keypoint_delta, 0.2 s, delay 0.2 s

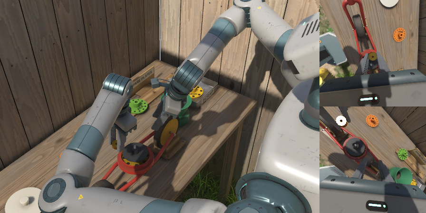R -17 874 944, -39 90 19, 7 -18 98, 44. L -147 870 828, -10 99 10, -71 -15 69, 31. Base. Camera 1087, 0 65 76, 100 0 0

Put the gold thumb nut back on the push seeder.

R560495588536512522503497506 L544526557546511453503496495 B500500500
